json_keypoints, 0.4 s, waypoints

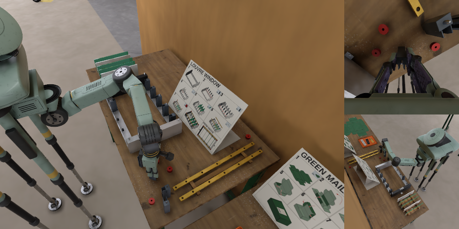R 527 -428 70, 0 -1 -100, -61 -80 0, 22. Base. Camera 390 -849 871, 32 61 -72, 88 -47 0
{"arm": {"points": [526.3, -427.6, 190.1, 539.2, -411.9, 70.0, 513.9, -445.1, 70.2]}, "base": [0.0, 0.0, 0.000]}

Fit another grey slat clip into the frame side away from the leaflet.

{"arm": {"points": [526.5, -428.3, 192.1, 532.8, -420.6, 72.1, 520.4, -436.9, 72.1]}, "base": [0.2, -0.1, 0.000]}
